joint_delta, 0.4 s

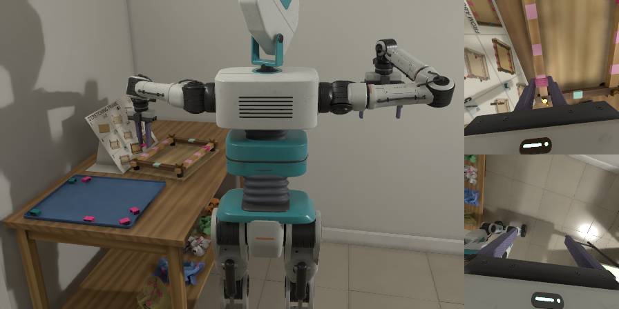R joints 52 93 -30 119 -76 109 -151, 310 -429 1077, 0 0 -100, 0 -100 0, 128. L joints 89 58 -110 46 104 -74 -31, 509 582 869, 1 0 -100, -30 -95 -1, 33. Torso joints 392. Base. Camera -1459 -46 1623, 92 10 -38, 10 -99 -3

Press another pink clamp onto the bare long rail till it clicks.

L449494511484510538488467
